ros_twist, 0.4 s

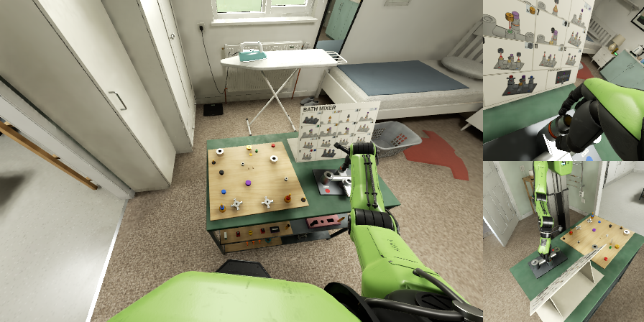R 624 -461 94, 0 0 -100, 69 -72 0, 19, tips 9 24 124, 21 72 125, 6 44 70, -10 42 62. Base. Camera 124 6 734, 60 5 -80, 9 -100 0

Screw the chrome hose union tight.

twist: {linear: {x: 0.000, y: 0.000, z: 0.000}, angular: {x: 0.00, y: 0.00, z: 0.00}}
gripper: {position: 0.000}
thumb: {thumb_x: 0.005, thumb_y: 0.038, thumb_z: -0.001}
index: {index_x: -0.002, index_y: -0.036, index_z: -0.004}
middle: {middle_x: 0.000, middle_y: 0.000, middle_z: 0.000}
ring: {ring_x: 0.000, ring_y: 0.000, ring_z: 0.000}
cmd_vel: {linear: {x: 0.000, y: 0.000}, angular: {z: 0.000}}
